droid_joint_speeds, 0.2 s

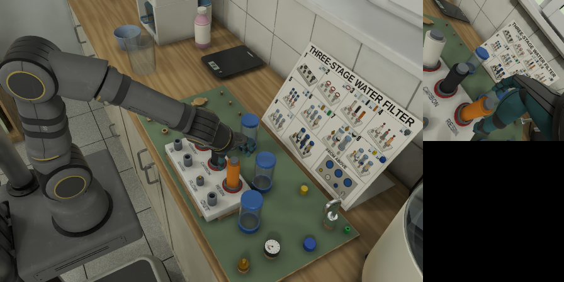R joints -6 0 -28 126 43 29 -66, 445 -87 154, 0 0 -100, 98 18 0, 70, tips 13 -2 104, 18 80 105, 3 80 105. Torso joints 573. Base. Camera 133 -571 822, 32 61 -72, 89 -46 -1

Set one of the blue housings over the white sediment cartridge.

[-0.02, -0.16, 0.05, -0.14, -0.46, 0.15, 0.51, 0.13, 0.000, 0.000, 0.000, 0.000, 0.000, 0.000, 0.005, -0.001, 0.005, 0.000, 0.000, 0.000, 0.00]
